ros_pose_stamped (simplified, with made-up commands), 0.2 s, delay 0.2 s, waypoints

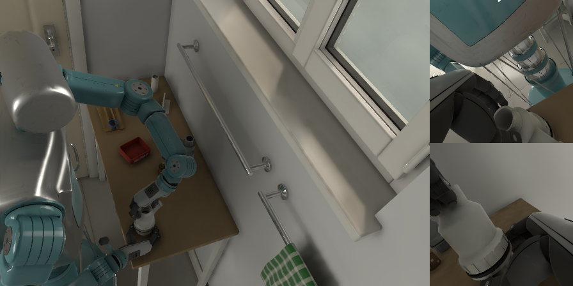R 337 -59 780, 35 88 -31, 93 -37 0, 51, tips 15 12 124, 20 78 125, 4 79 125. L 336 -52 895, 0 0 -100, 96 27 0, 41, tips 15 -18 125, 21 -74 126, 4 -74 125. Base. Camera 184 -605 1949, 34 56 -76, 93 -31 19
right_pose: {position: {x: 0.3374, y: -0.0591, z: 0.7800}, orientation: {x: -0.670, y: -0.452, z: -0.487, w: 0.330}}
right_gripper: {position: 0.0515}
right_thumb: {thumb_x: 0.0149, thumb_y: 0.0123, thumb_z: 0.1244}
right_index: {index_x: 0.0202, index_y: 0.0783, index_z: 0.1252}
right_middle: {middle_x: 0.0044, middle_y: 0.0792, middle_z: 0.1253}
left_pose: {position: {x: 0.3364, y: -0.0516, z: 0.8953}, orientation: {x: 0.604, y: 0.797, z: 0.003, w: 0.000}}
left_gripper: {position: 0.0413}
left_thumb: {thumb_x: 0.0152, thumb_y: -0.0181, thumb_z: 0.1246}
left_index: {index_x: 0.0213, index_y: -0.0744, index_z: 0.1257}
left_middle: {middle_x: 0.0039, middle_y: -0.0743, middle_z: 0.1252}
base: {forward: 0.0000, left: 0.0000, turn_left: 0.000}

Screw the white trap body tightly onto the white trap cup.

right_pose: {position: {x: 0.3376, y: -0.0587, z: 0.7798}, orientation: {x: -0.670, y: -0.452, z: -0.487, w: 0.330}}
right_gripper: {position: 0.0371}
right_thumb: {thumb_x: 0.0186, thumb_y: 0.0526, thumb_z: 0.1125}
right_index: {index_x: 0.0202, index_y: 0.0518, index_z: 0.1191}
right_middle: {middle_x: 0.0042, middle_y: 0.0649, middle_z: 0.1222}
left_pose: {position: {x: 0.3351, y: -0.0533, z: 0.8956}, orientation: {x: 0.207, y: 0.978, z: 0.000, w: -0.001}}
left_gripper: {position: 0.0449}
left_thumb: {thumb_x: 0.0153, thumb_y: -0.0157, thumb_z: 0.1246}
left_index: {index_x: 0.0213, index_y: -0.0768, index_z: 0.1257}
left_middle: {middle_x: 0.0040, middle_y: -0.0760, middle_z: 0.1251}
base: {forward: -0.0002, left: 0.0000, turn_left: 0.000}
